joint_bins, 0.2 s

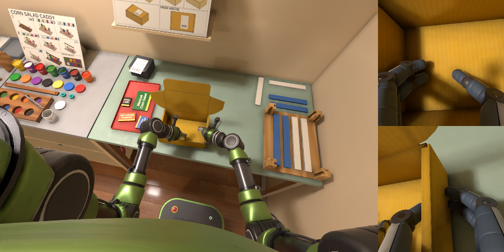R joints -19 -4 85 62 -46 64, 533 17 29, 58 25 -78, 7 -96 -26, 4, tips 0 -7 144, 12 13 145, -12 16 145. L joints 2 -10 99 40 -74 64, 488 171 21, 46 4 -89, -10 -99 -10, 39, tips 0 27 143, 12 -32 146, -12 -28 145. Torso joints 755. Base. Camera 92 14 891, 45 10 -89, 21 -98 0

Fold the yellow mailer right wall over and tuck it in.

113 127 133 84 141 152 0 128 128 128 128 128 128 128 128 128 128 128 128 128 128 128 98 128 128 128 128 128 128 128 128 128 128 128 128 128
